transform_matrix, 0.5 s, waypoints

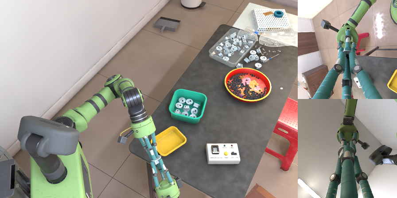R 386 6 331, -14 65 75, -74 43 -51, 22. L 379 23 352, 14 -65 -75, -77 40 -50, 9. Camera 267 -492 1323, 13 62 -77, 97 -25 -4
right matrix: 0.652 -0.745 -0.141 0.386 0.629 0.428 0.649 0.006 -0.422 -0.512 0.748 0.331; gripper: 0.022
left matrix: -0.623 -0.770 0.141 0.379 -0.643 0.401 -0.652 0.023 0.445 -0.497 -0.745 0.352; gripper: 0.009

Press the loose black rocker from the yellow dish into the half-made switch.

right matrix: 0.652 -0.745 -0.144 0.386 0.631 0.427 0.648 0.007 -0.421 -0.513 0.748 0.331; gripper: 0.000
left matrix: -0.628 -0.766 0.135 0.379 -0.638 0.408 -0.653 0.022 0.445 -0.497 -0.745 0.351; gripper: 0.025
